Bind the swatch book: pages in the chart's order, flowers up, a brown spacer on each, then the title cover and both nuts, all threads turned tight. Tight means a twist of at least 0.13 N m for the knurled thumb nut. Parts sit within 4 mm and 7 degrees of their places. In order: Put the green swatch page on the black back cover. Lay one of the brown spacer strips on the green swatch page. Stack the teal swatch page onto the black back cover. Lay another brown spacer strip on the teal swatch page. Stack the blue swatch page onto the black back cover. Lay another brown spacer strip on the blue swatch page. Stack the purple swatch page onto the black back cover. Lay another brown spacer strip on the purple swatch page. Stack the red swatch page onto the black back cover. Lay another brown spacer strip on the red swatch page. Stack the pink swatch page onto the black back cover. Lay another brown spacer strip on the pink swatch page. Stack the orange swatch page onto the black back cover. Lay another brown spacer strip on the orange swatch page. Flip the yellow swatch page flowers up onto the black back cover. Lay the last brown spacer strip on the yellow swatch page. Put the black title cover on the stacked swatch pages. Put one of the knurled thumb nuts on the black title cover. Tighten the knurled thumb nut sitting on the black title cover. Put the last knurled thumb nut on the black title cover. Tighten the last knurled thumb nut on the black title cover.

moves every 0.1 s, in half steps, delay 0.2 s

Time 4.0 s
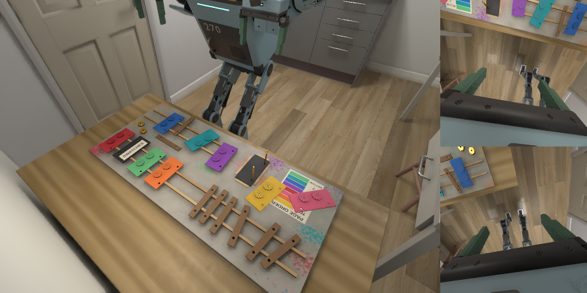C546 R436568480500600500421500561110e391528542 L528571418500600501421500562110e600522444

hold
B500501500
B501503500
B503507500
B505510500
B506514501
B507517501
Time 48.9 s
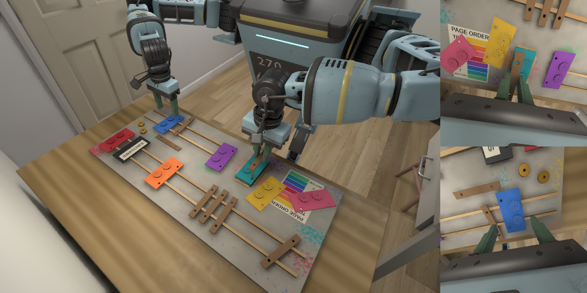C546 R451624415500600499420500559069e425559488 L526621356501600498421502561016e596551327

L500510500
L501512502
L500510500
L500510500
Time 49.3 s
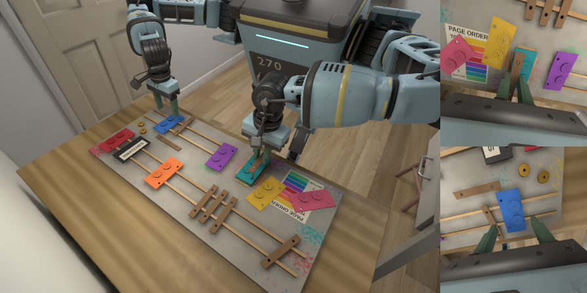C546 R451624415500600499420500559069e425559488 L526624356501600498421502561016e596552327

L500508500
L500508500
hold
L500500500
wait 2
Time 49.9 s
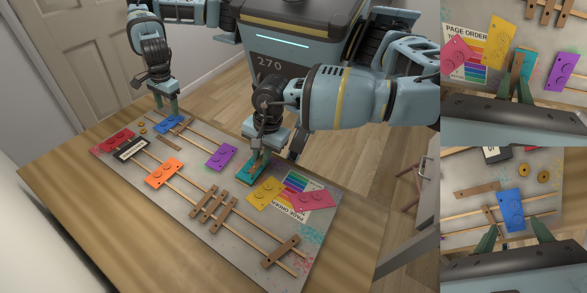C546 R451624415500600499420500559069e425559488 L526625356501600498421501561016e595553327

hold
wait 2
L499500498492500489500
L499502498486500485500
L500502500503500508500
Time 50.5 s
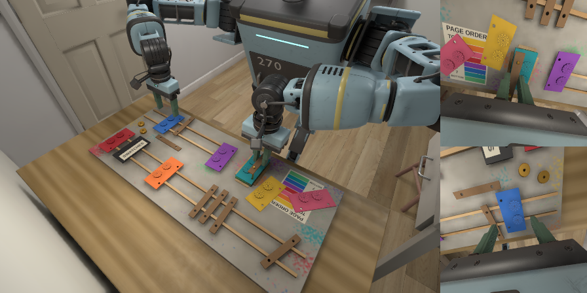C546 R451624415500600499420500559069e425559488 L526625356501600498421501561016e596553327

L502502503522500529500
L504500499513500518500
L502500499495500494500
L496502501490500487500
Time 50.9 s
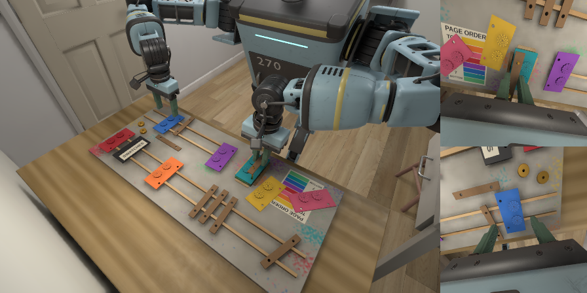C546 R451624415500600499420500559069e425559488 L526625356494600502421494561016e600555326

L497504500
hold
hold
hold
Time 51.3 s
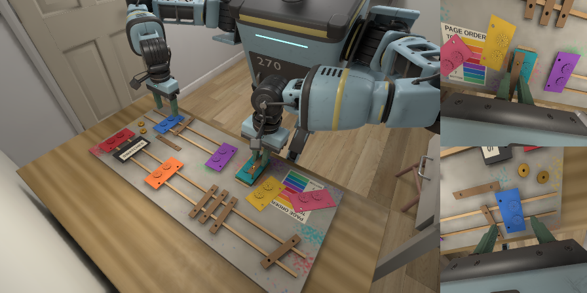C546 R451624415500600499420500559069e425559488 L526626356500600498421502561016e596554326

hold
hold
hold
R495510494 L500516500
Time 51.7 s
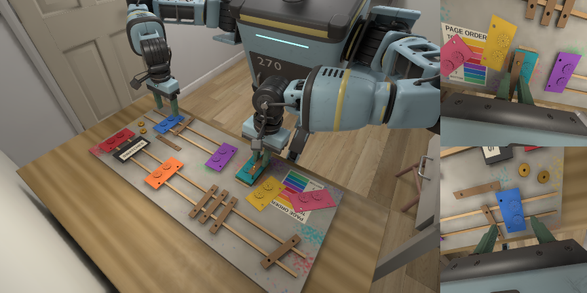C546 R451624415500600499420500559069e425559488 L526626356500600498421501561016e596554326

R490522487 L498534501
R492540489 L498542501e490516500
R495552494 L499538498
R499546498 L500524500
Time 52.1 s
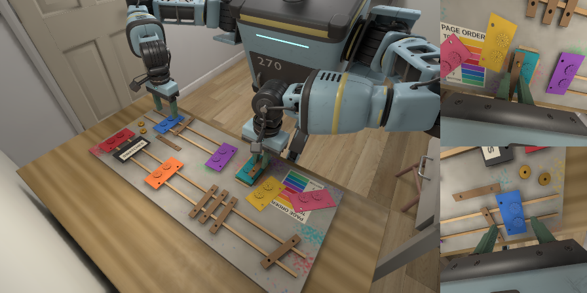C546 R450626414500600500420500559069e425560486 L526629356500600498421501561016e595556326

R502528499 L500512500
R500514500
R500508500
hold
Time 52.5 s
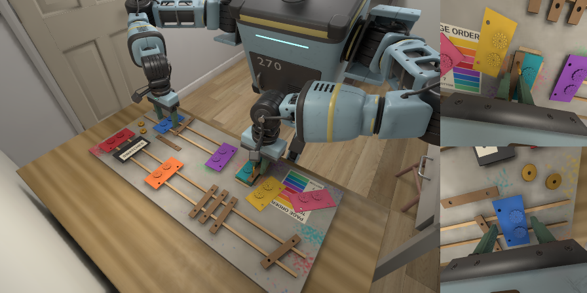C546 R450635413500600500420500559069e425564485 L526635356500600498421501561016e594558326

hold
R500500500500500500480 L500502500500498497510
L500502500500498497508
L500502500500500500500
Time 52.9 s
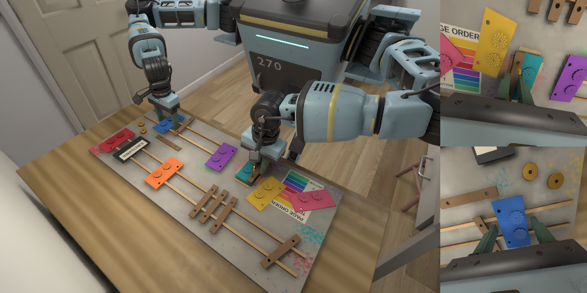C546 R450636413500600499420500559069e425564485 L526635356500600498421501561016e594558326

hold
hold
hold
R503484498 L500484500
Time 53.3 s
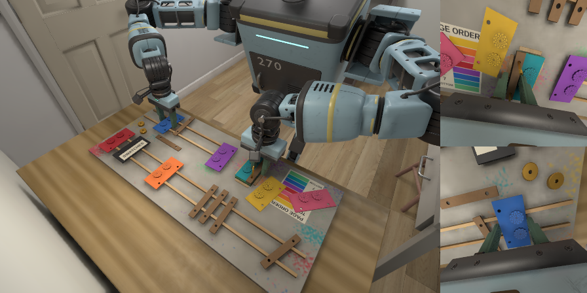C546 R450636413500600499420500559054e425564485 L526635356500600498421501561024e594558326

R510464490 L500462500
R532436473e502468469 L500436497
R558416457e504456445 L503424490500502500507
R579420439e511458412 L508440461500506500500
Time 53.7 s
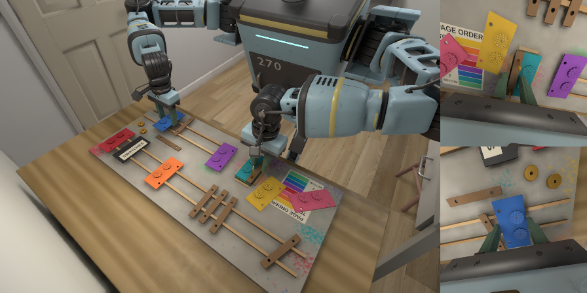C546 R453628410500600499420501560054e425561482 L526627356500600498421502561024e595554326

R595440427e518464394 L513468430502512499500
R601468422e530472383 L516488398502516499500
R601488422 L518496377500520500500
R601498425 L521500367500522500500
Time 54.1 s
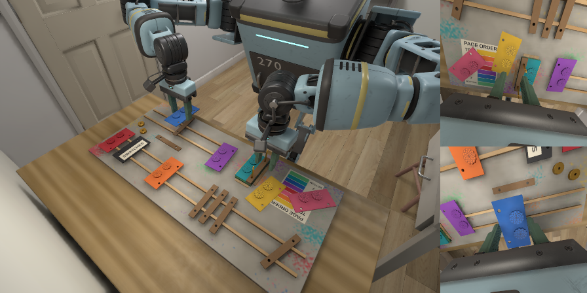C546 R472615396500600500420500559054e429553460 L528618342501600498426502567031e603551326

R601500425 L521502367500522500500e523510498
R600500423 L522510372500520500500e512508499
R601500422 L520520383500518500500
R603500423 L514532412497514500500
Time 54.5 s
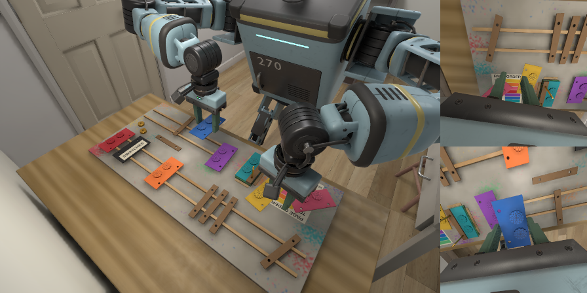C546 R494615379500600500420499560054e441552435 L532619313500600499437501578031e608554325

R599502426e590498413 L507536445497510500500
R588504434498500501500 L504524475
R575508444
R551518462
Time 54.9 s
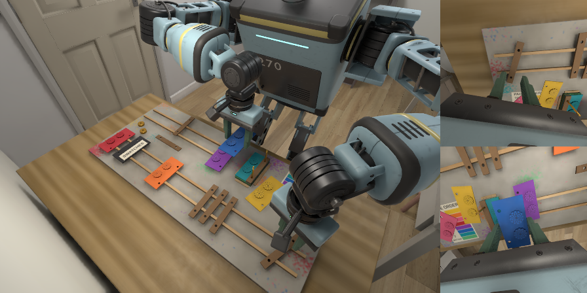C546 R516615364499600501420499560054e460552417 L535625300501600499443501582031e607558325

R524526479
R507520492
R500508497
hold
